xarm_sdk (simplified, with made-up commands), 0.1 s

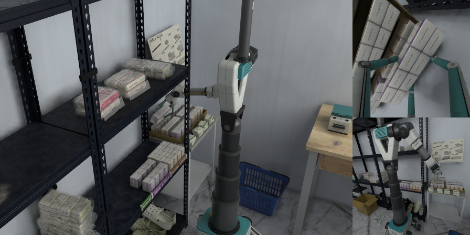R 680 -417 806, 56 0 -83, 83 1 56, 64, tips 0 -44 201, 31 18 199, -31 18 199. Base. Camera -550 1659 2117, 41 -77 -49, -88 -47 0
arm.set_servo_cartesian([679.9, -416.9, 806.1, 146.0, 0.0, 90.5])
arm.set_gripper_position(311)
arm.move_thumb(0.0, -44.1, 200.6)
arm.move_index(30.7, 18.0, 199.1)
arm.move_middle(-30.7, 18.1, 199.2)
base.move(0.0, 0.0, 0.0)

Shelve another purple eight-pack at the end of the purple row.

arm.set_servo_cartesian([680.5, -417.0, 819.6, 146.0, 0.1, 90.6])
arm.set_gripper_position(237)
arm.move_thumb(0.0, -15.4, 195.4)
arm.move_index(23.1, -2.3, 195.3)
arm.move_middle(-24.6, -1.0, 195.6)
base.move(0.0, 0.2, 0.0)
